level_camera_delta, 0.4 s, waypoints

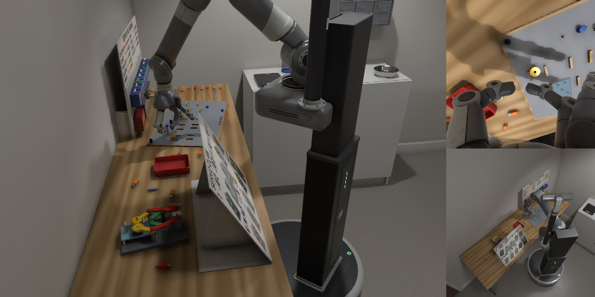R -245 681 1361, -1 100 -2, 50 2 87, 19, tips 0 -22 158, 30 125 157, 0 20 160, -30 125 157. Base. Camera 1611, -2 50 87, 100 4 0

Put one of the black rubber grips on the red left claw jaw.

R483509662500513501501t500500500i500499500m500500500r500500500
